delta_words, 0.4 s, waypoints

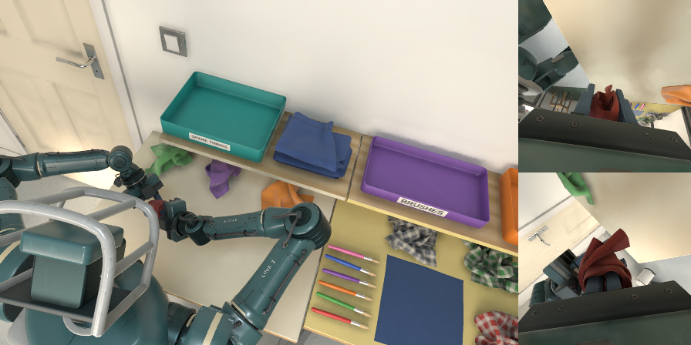R -233 962 564, -66 51 54, 11 79 -61, 8. L -237 989 569, 45 80 -39, 64 1 77, 36. Base. Camera 1167, 5 80 60, 100 -7 0

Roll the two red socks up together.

R right 3 up 2 near 2 tipaway 0 open 2 L away 1 ccw 1 close 6 B500500500
